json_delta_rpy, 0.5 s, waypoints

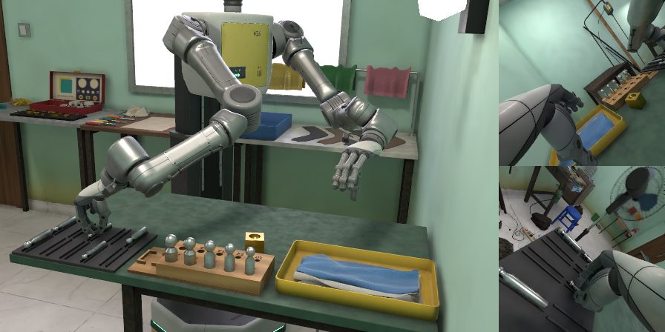R 295 -654 806, -8 15 -98, -87 -49 0, 4, tips 17 42 133, 25 64 135, 7 62 135, -11 44 66. L 716 -213 928, 13 -48 -87, -24 84 -49, 93, tips 10 4 133, 25 -106 136, 6 -106 136, -11 -107 132. Base. Camera 1356 -1152 1303, -69 66 -28, 69 73 2

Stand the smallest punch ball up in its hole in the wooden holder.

{"right": {"position": {"x": 1.0, "y": 0.7, "z": 18.5}, "rotation": {"roll": 0.1, "pitch": -0.1, "yaw": 0.0}, "grip": 0.00, "thumb": {"thumb_x": 0.0, "thumb_y": 17.9, "thumb_z": -6.9}, "index": {"index_x": -1.8, "index_y": -11.2, "index_z": -3.9}, "middle": {"middle_x": -0.7, "middle_y": -10.8, "middle_z": -5.4}, "ring": {"ring_x": 0.0, "ring_y": 1.3, "ring_z": -4.9}}, "left": {"position": {"x": 0.2, "y": 0.0, "z": -0.1}, "grip": 0.91, "thumb": {"thumb_x": -0.1, "thumb_y": 0.2, "thumb_z": -0.1}, "middle": {"middle_x": 0.0, "middle_y": -0.1, "middle_z": 0.0}, "ring": {"ring_x": 0.0, "ring_y": -0.2, "ring_z": 0.0}}}
